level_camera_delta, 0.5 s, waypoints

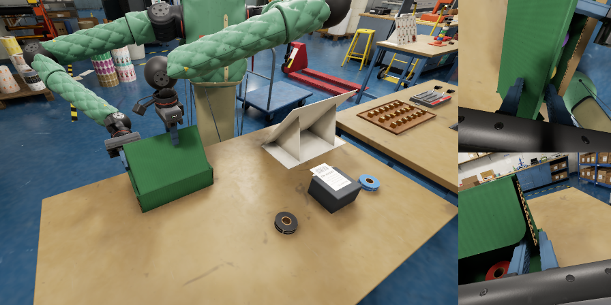R -308 484 543, 46 20 -86, -88 4 -47, 15. L -177 418 602, 0 100 0, -53 0 85, 35. Base. Camera 611, 1 62 79, 100 -1 0

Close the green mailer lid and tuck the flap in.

R471488531500500500499 L501502500499500500499 B500500500
